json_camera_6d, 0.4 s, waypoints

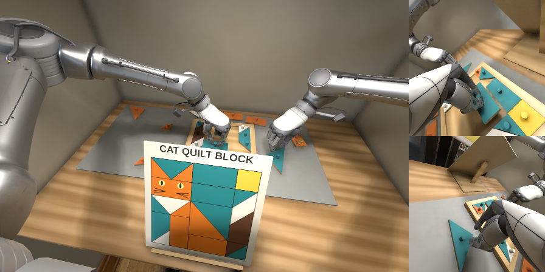R 269 40 617, -1 70 72, -93 26 -27, 10, tips 15 31 134, 17 70 136, 7 46 80, -11 43 71. L 43 25 619, 0 70 71, -94 -25 24, 1, tips 16 -38 134, 18 -61 136, 7 -49 68, -12 -46 60. Base. Camera 543, 0 -70 -71
{"right": {"position": [0.269, 0.040, 0.617], "rotation": [0.370, 0.668, -0.645, -0.929, 0.259, -0.265], "gripper": 0.010, "thumb": [0.015, 0.031, 0.134], "index": [0.017, 0.070, 0.136], "middle": [0.007, 0.046, 0.080], "ring": [-0.011, 0.043, 0.071]}, "left": {"position": [0.043, 0.025, 0.619], "rotation": [-0.353, 0.668, -0.655, -0.935, -0.255, 0.245], "gripper": 0.001, "thumb": [0.016, -0.038, 0.134], "index": [0.018, -0.061, 0.136], "middle": [0.007, -0.049, 0.068], "ring": [-0.012, -0.046, 0.060]}, "base": [0.000, 0.000, 0.000]}

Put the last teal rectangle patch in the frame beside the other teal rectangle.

{"right": {"position": [0.282, 0.048, 0.625], "rotation": [0.359, 0.668, -0.652, -0.933, 0.254, -0.254], "gripper": 0.011, "thumb": [0.016, 0.032, 0.134], "index": [0.017, 0.069, 0.136], "middle": [0.007, 0.047, 0.080], "ring": [-0.011, 0.043, 0.070]}, "left": {"position": [0.042, 0.024, 0.619], "rotation": [-0.355, 0.667, -0.654, -0.935, -0.250, 0.253], "gripper": 0.000, "thumb": [0.017, -0.047, 0.132], "index": [0.019, -0.052, 0.133], "middle": [0.007, -0.049, 0.067], "ring": [-0.012, -0.046, 0.060]}, "base": [0.000, 0.000, 0.000]}
